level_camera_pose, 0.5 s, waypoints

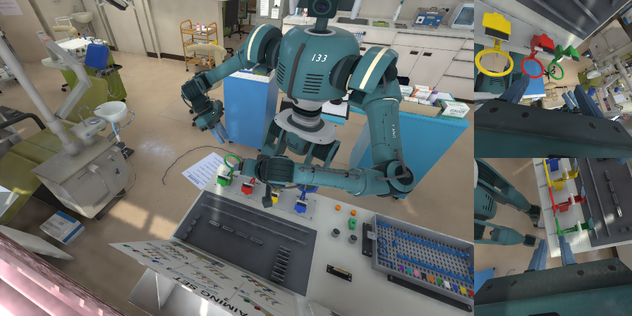R -54 520 662, 49 85 -21, -40 0 -92, 24. L 43 517 486, -27 70 66, -94 -34 -2, 88. Base. Camera 1533, 0 69 73, 100 0 0
R486630415549585479460500408024 L511629372473570566406466498088 B500500500

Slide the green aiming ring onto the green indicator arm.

done
